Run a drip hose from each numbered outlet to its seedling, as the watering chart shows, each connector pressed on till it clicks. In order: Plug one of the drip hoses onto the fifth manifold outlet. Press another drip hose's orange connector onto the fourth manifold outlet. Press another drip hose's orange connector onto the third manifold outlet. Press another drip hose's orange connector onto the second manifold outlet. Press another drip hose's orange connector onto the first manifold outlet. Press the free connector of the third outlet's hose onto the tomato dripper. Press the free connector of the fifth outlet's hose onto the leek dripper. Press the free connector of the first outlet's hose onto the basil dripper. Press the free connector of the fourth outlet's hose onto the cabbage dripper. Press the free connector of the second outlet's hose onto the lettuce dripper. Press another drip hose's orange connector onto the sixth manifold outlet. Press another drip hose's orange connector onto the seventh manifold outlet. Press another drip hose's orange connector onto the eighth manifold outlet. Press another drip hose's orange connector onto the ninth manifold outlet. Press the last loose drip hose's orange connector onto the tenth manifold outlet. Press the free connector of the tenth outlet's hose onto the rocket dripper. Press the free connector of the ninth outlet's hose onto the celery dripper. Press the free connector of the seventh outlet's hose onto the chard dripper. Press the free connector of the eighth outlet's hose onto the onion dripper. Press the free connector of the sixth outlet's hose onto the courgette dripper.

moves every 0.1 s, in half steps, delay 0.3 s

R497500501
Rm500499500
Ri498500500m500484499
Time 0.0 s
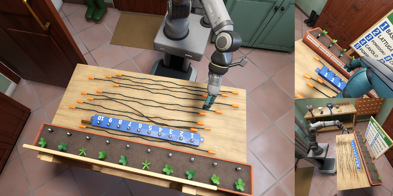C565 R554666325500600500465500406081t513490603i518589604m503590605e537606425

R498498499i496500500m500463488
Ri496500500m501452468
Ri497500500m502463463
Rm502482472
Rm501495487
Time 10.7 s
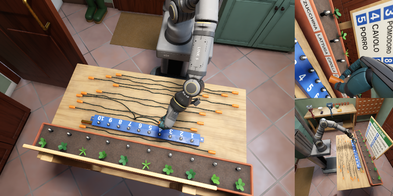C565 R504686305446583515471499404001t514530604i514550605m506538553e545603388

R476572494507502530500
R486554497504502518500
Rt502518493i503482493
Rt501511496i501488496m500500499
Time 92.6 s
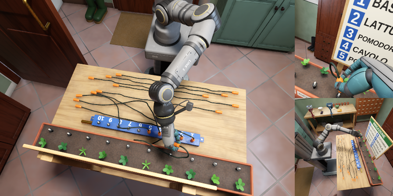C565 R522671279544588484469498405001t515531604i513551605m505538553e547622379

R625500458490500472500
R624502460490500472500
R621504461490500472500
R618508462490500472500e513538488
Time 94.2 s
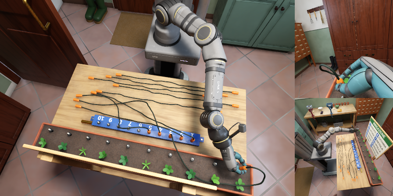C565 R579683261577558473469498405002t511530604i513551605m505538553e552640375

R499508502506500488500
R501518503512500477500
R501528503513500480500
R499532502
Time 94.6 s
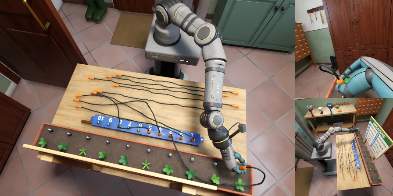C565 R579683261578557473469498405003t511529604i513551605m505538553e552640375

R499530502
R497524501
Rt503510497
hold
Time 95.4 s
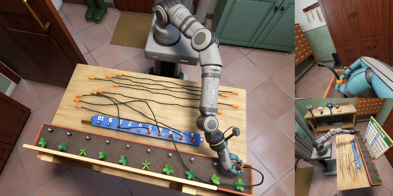C565 R580690261583550476469507405003t512529604i513551605m505538553e550643372

R501510503493498501500t505528486i505473486
R500522504487500504500t505531484i506471484
R499530506484500505500
R497536505486500506500
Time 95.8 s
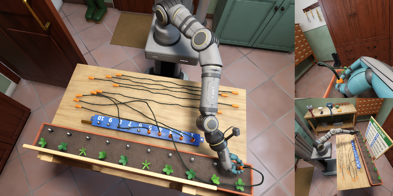C565 R580690261583550476469507405002t512530604i513550605m505538553e550643372

R498532504491500504500
hold
R500512500507500499500
R501502498517500497500
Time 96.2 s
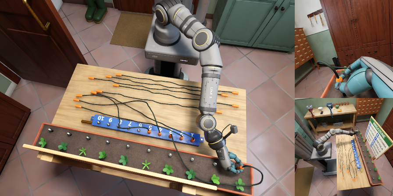C565 R580692262582549472469497405001t514531604i514551605m505538553e552644373

R499502497517500497500
hold
R500504500
hold
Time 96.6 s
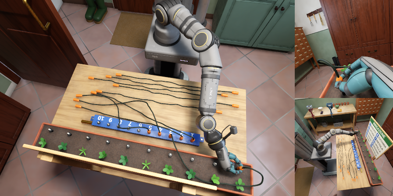C565 R580693261583550473469501405000t515532604i514552605m505538553e551645373

hold
Rt503523489i504476489
R499504502t501508497i501491497
Rt500499500i500501500
Rt500499500
Rt500498500i500502500
Ri500502500
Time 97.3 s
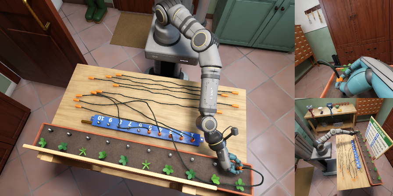C565 R580692261583550475469503405001t514531604i513552605m505538553e550644372

Rt499496500i500503500
Rt500497500i501503500
Rt500496500i500502500m500499501
Rt499496500i499500500m500499505
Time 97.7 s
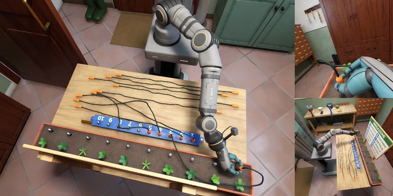C565 R580693261583550475469504405005t514529604i514555605m505538553e550644372

Rt499496500i499499500
Rm500500505
R496498500m500500505
hold
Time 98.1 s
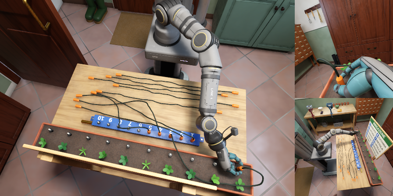C565 R580693261583550475469504405010t514525604i514557605m505537554e550644372

R492496503m500499503
R473482509m500500502e508486506
R449466517
R431444521501500503500
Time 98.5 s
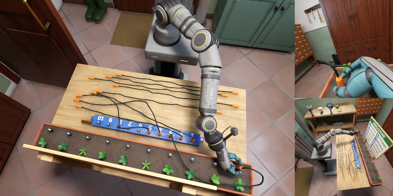C565 R580693261583550475469504405012t513522604i513557605m505537560e550644372

R426428523500498504500
R430408523502496510500
R434396524502496514500e494432524
R425400533502496521500e494432529
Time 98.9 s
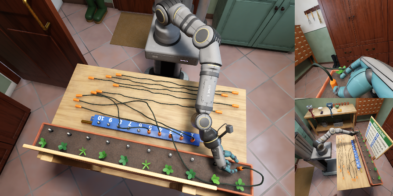C565 R573688263582551475469504405012t513522604i513557605m505537562e551640374

R409418546502494526500e494440529
R395446556502494528500e491446527
R385468562503494529500e488454523
R383486566503492529500e488462519
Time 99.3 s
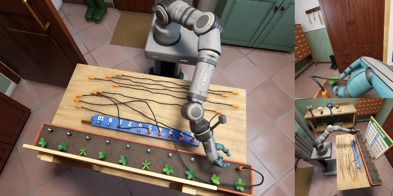C565 R561672268579557477471502404012t513522604i513557605m505537562e550628378

R380494567503492529500e486470513
R380498567502492530500
R380498567502492530500
R380498567502492530500
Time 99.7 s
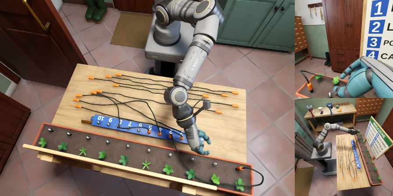C565 R542666278569570480474498404012t513522604i513556605m505537562e548619382

R380498567503494529500e479484502
R380498567505494530500e479488498
R382498568505494530500e478492495
R382498568503492529500e474492493
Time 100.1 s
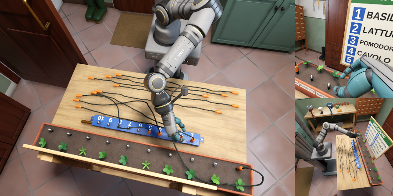C565 R522665290556581483479495402012t513522604i513556605m505537562e545614384

R382498568503492529500
R382498568503494529500
R383498566502494530500
R383498566502494530500
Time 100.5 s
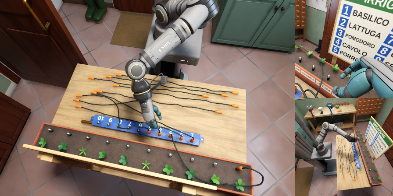C565 R501665301542590487483493402012t513522604i513556605m505537562e541612384

R383498566503494529500e460502486
R382498568503494529500e456504484
R382500568503494529500e453506483
R383500566502494530500
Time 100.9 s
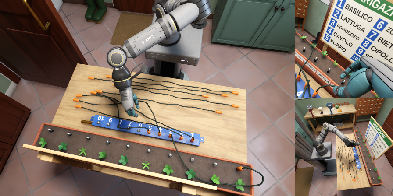C565 R480665313526596489488492401012t513522604i513557605m505537562e535611382

R383500566502494530500
R383500566503494529500
R384500569503494529500
R384500569503494529500
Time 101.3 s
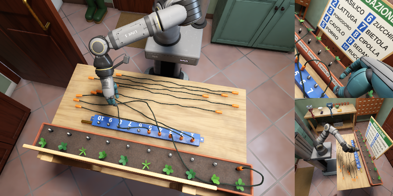C565 R460665324510599491493492401012t513522604i513557605m505537562e527611379

R384500569502494530500e434516493
R383502566502494530500
R385506567504494531500
R388522564503494533500
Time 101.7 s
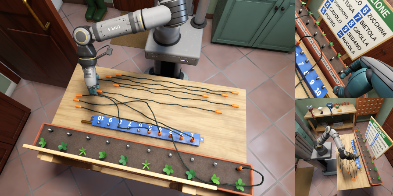C565 R439666336493599492499492400012t513522604i513557605m505537562e516612378

R397542562502492535500
R415572551502492535500
R436600537502492535500e465544484
R460618525503494533500e478550477
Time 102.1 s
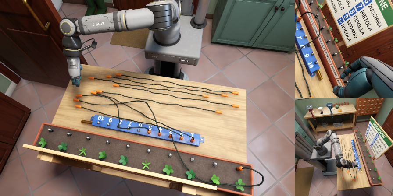C565 R419667348475597494504495400012t513522604i513557605m505537562e504615378

R476626517503496529500e486554475
R487620512502496523500e489552478
R492614507502496519500
R496604503501496516500
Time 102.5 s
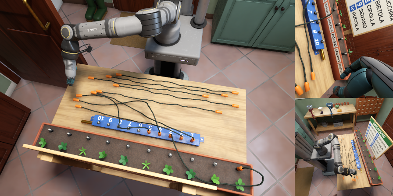C565 R405682355457590493510497401012t513522604i513557605m505537562e496622376

R499592502501498512500
R501562503501500507500
hold
hold
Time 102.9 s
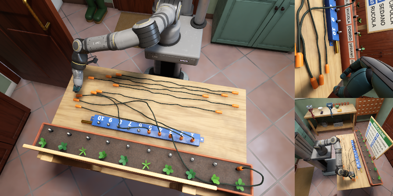C565 R403702356446584493513499401012t513522604i513557605m505537562e494631373

hold
R501500498
R499502497
R498518499500508500500
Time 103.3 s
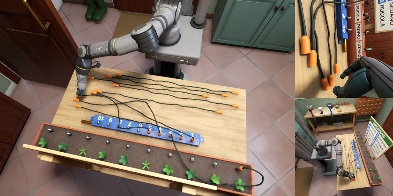C565 R403709357443582493513500401012t513522604i513557605m505537562e492635372

R496536500500514500500
R493546501500516500500
R489548499500512500500e495534493
R488542501
R494536499
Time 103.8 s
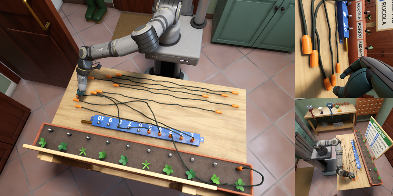C565 R403712357443582495509500400012t513522604i513557605m505537562e493636372

R496522500500502500500
hold
hold
Rt500500501
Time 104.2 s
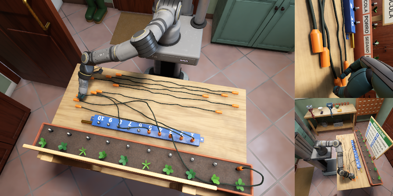C565 R401720357443582498504500400012t513522604i513557605m505537562e491641371

hold
Rt500501500i500498500
R500502500t500505500i500496500
hold
Ri500495500
Rt501505500i501494500
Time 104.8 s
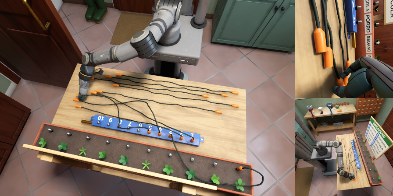C565 R401721357443582498503500400011t512523604i513556605m505537562e491642371

Rt501505500i501494500
R499498502i501493500
R499474502501500498500t501503499i501493498
R500446500498502495500t501511496i502485495m500500498
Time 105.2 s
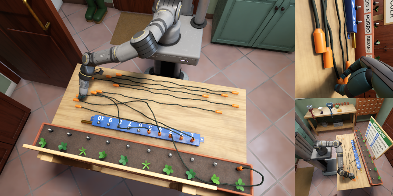C565 R401721356443582498503500400005t512528605i513554606m505537562e491642371

R503414495492508485500t502519492i504480491m500500497
R505398489489512474500t501514495i502489496e509434518
R509396482486516466500t500511496i500492497m500500497e505438521
R511400479484516460500t502512496i497489496m500500497e502446521
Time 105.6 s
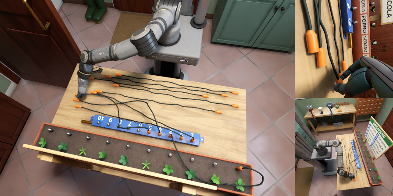C565 R401715357444583498503499400003t513528605i513550606m505537561e491639371

R512406477482518460500t503510497i499490497
R513408475482518460500m500500497
R515412476482518460500
R515416474482518460500m500500498
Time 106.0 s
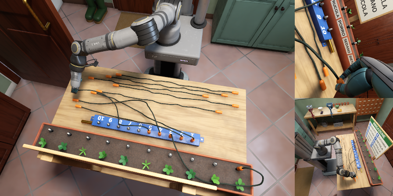C565 R404698353462592494493491401002t512529604i513551606m506537557e493628374

R517420471482516460500m500500498
R520426465482516460500
R525438461482518460500
R529450456482518460500t501511496i502489496m500501498
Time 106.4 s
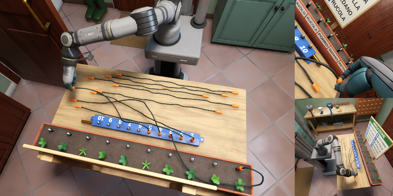C565 R407683349484598488479484404002t513529604i513551606m506537555e492621379

R535466446482518460500t501513495i502487495m500501499
R539480437482518460500t502515494i503485494e509502496
R540492426482518460500t502514495i502488495
R536500422482518461500t502511497i502491497
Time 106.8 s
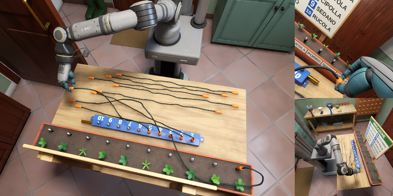C565 R412673342505597478465481408003t513529604i513550606m506538553e492617381

R529504416482518461500t502513496i502488496
R524508413482518460500t502516495i502486495
R519508411482518460500t502518493i502484493
R514510411482518460500t502519492i502481492
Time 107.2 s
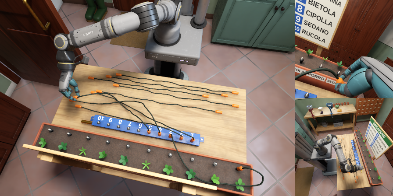C565 R419671329525591467451482415003t513529604i514550605m506538553e493618380

R512508410480518460500t503521491i504480491
R512512410480518460500
R512518412482518461500
R511528418482516464500
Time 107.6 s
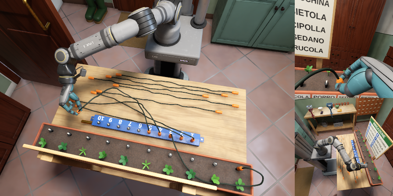C565 R423673313542579455439488422002t513530604i513550605m506538553e491622379

R506546440487514473500
R502558465489510481500
R500548487
R500526496t502514495i503486495
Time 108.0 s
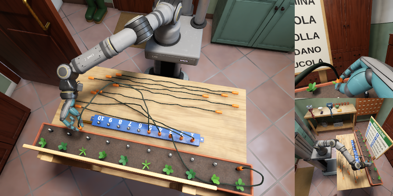C565 R425676298553563443429495429002t513530604i513550605m506538553e487630377

Rt501509497i501491497
hold
hold
hold
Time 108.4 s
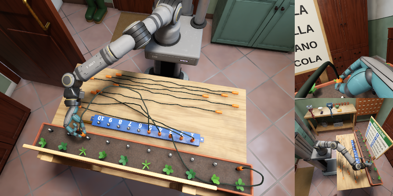C565 R426683295555557439427497432002t513530604i514550605m506538553e485635376

hold
hold
hold
hold
